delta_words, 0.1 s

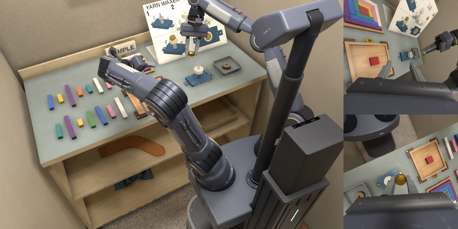R 52 714 1039, -14 94 -31, -98 -17 -10, 30. L -134 703 916, 49 56 67, 74 -68 3, 50. Camera 1742, -4 73 68, 100 5 0

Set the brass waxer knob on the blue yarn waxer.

R right 16 down 9 away 11 tipaway 6 ccw 8 tipright 2 close 10 L left 4 down 4 near 4 tipnear 3 cw 1 tipleft 10
